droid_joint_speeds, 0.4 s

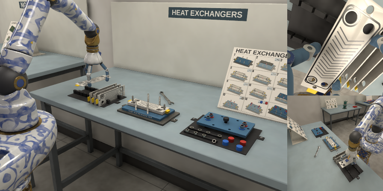R joints 16 28 4 98 1 53 104, 529 -92 92, 2 4 -100, -44 -90 -5, 96, tips 0 -34 147, 56 36 147, -57 36 146. Torso joints 503. Base. Camera -675 -660 496, 91 23 -35, 24 -97 -1

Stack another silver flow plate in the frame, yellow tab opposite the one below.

[0.22, -0.11, -0.29, 0.07, 0.11, 0.05, 0.47, 0.43, 0.000, 0.000, 0.000, 0.000, 0.000, 0.000, 0.000, 0.000, 0.000, 0.001, 0.000, 0.000, 0.000]
